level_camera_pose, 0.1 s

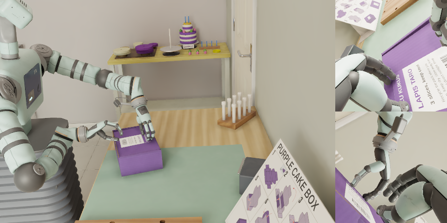R -237 618 1233, 82 57 1, 57 -81 11, 16, tips 13 25 104, 18 54 105, 3 53 106. L -135 641 1265, 0 100 -1, -52 1 86, 41, tips 12 -13 104, 18 -67 105, 3 -67 105. Base. Camera 1533, -3 40 92, 100 8 0
R441655558582557501557419511016t500500500i500500500m500500500 L466660566500600499448501586041t500500500i500500500m500500500 B500500500

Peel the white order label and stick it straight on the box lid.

R441652551581558507557419515022t500494500i500506500m500506500 L465658566500600500445500584046t499503501i500499500m500496501
